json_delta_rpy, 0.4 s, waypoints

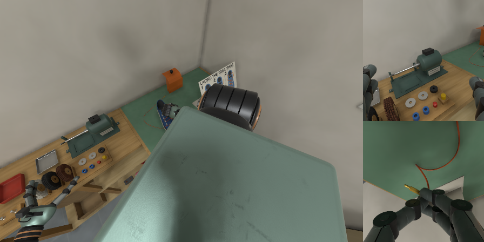R 300 -573 888, -28 -61 -74, 72 -65 26, 0, tips 0 -1 145, 12 3 148, -12 2 146. L 588 133 1075, 62 -76 -19, -78 -59 -20, 126, tips 0 75 145, 12 -74 147, -12 -74 147. Base. Head -62 57. Camera 85 -63 1649, 25 -48 -84, -89 -46 0

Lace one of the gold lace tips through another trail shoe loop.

{"right": {"position": {"x": 43.9, "y": 45.5, "z": 20.0}, "rotation": {"roll": -4.2, "pitch": -22.7, "yaw": -11.3}, "thumb": {"thumb_x": 0.0, "thumb_y": 11.0, "thumb_z": -6.0}, "index": {"index_x": 0.0, "index_y": -11.0, "index_z": -5.5}, "middle": {"middle_x": 0.0, "middle_y": -6.1, "middle_z": -3.7}}, "left": {"position": {"x": 0.1, "y": -0.1, "z": -0.7}, "rotation": {"roll": -0.1, "pitch": -0.1, "yaw": 0.0}}, "base": {"forward": -0.2, "left": -0.3, "turn_left": 0.0}, "head": {"pan": 0.1, "tilt": 0.0}}
